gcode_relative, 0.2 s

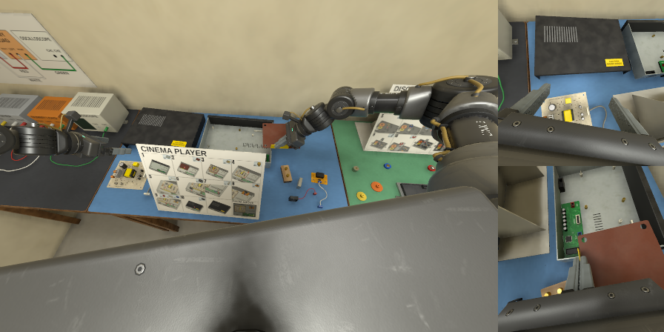R 514 -205 108, 11 56 -82, 98 -20 0, 0. L 569 434 176, 47 -33 -82, -57 -82 0, 110. Base. Camera 115 -11 701, 47 -8 -88, -17 -99 0

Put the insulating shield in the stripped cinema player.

T1 G91 G1 X14.5 Y44.2 Z3.6 A0.0 B0.1 C-0.7 S0.0
